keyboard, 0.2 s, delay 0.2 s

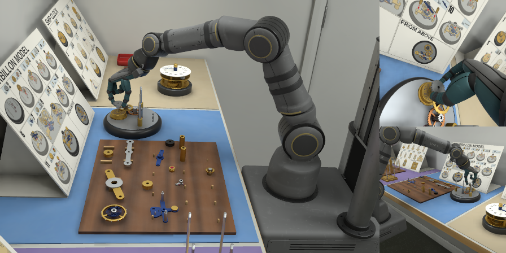R -173 551 1147, -4 100 -8, -90 0 43, 14, tips 14 22 104, 13 58 105, 5 38 52. Base. Camera 1477, 3 47 88, 100 -6 0

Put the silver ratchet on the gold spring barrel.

> r3 x14 thumb -1 0 -1
